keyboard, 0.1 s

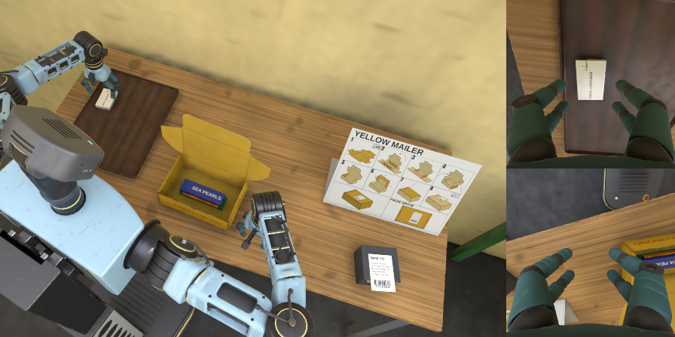R 127 1116 384, 0 100 0, -86 0 52, 50, tips 19 -33 131, 19 33 131, -19 33 131, -19 -33 131. L -427 1212 955, 0 100 0, 98 0 -20, 68, tips 18 42 131, 19 -42 131, -19 -42 131, -19 42 131. Base. Camera 2085, 9 88 47, 99 -10 0

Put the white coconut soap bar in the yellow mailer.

R> x1 L> f15
